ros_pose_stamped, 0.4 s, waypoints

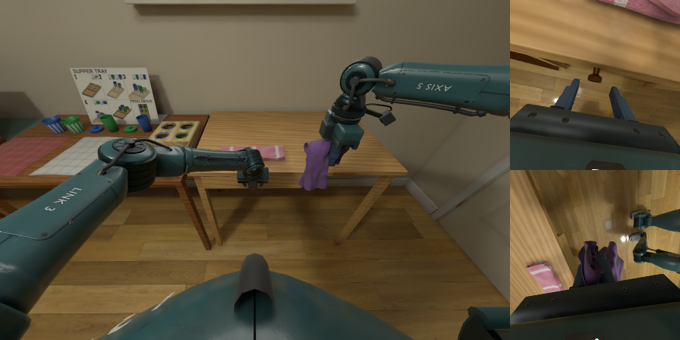R 479 -207 293, 0 0 -100, -100 -1 0, 14. L 589 7 71, 40 0 -92, 0 -100 0, 56. Base. Head 0 43. Camera 112 0 595, 73 0 -68, 0 -100 0
right_pose: {position: {x: 0.4794, y: -0.2068, z: 0.2933}, orientation: {x: -0.710, y: 0.705, z: 0.000, w: 0.001}}
right_gripper: {position: 0.0140}
left_pose: {position: {x: 0.5891, y: 0.0073, z: 0.0710}, orientation: {x: -0.979, y: 0.000, z: -0.203, w: 0.001}}
left_gripper: {position: 0.0559}
base: {forward: 0.0000, left: 0.0000, turn_left: 0.000}
head: {pan: -0.001, tilt: 0.751}

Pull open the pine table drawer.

right_pose: {position: {x: 0.4795, y: -0.2069, z: 0.2928}, orientation: {x: -0.710, y: 0.705, z: 0.001, w: 0.001}}
right_gripper: {position: 0.0091}
left_pose: {position: {x: 0.6121, y: 0.0087, z: 0.0284}, orientation: {x: -0.979, y: 0.000, z: -0.203, w: 0.000}}
base: {forward: 0.0001, left: 0.0000, turn_left: 0.000}
head: {pan: -0.001, tilt: 0.750}
